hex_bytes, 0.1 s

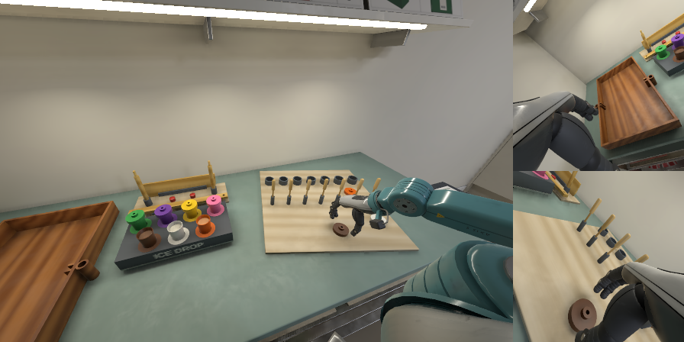R 289 453 382, -1 100 0, -42 -1 91, 63, tips 15 8 124, 24 86 125, 6 86 125. L -485 187 -104, 0 100 0, 62 0 -79, 96, tips 15 12 123, 21 -106 124, 4 -106 125. Base. Head -38 33. Camera 503, 0 54 84, 100 0 0

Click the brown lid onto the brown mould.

80580F8588008008006DD8008268008007E68008007E6800800800800800800800000800800800800800800800800800800800800800800
